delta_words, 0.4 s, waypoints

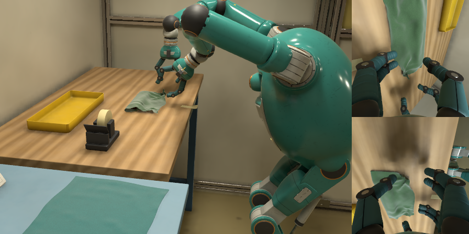R -14 428 1593, 0 100 -1, 98 0 -19, 56, tips 0 -37 146, 12 36 147, -12 36 147. L -31 428 1454, -64 74 21, -70 -68 23, 52, tips 0 35 145, 12 -34 147, -12 -34 147. Base. Camera 1364, 1 36 93, 100 -3 0

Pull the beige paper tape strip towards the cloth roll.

R right 1 tipaway 0 open 1t500499500i500500500m500500500 L right 1 tipaway 0t500500500i500500500m500500500 B392499497
